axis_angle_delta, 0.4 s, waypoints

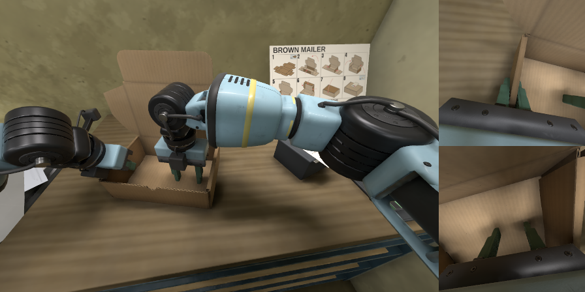R 510 77 15, 1 0 -100, -16 -99 0, 49. L 537 245 34, 52 -8 -85, -13 -99 1, 10. Base. Head -1 40. Camera 235 -1 353, 77 -1 -64, -2 -100 0

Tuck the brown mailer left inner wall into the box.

right position: 0.0 -0.1 -1.3; rotation: -0.54 0.55 0.64 0.6; gripper: 5.0
left position: 0.4 0.0 0.2; rotation: 0.67 -0.73 0.14 1.0; gripper: 0.6
base: 0.0 0.0 0.0
head: 0.0 -0.1
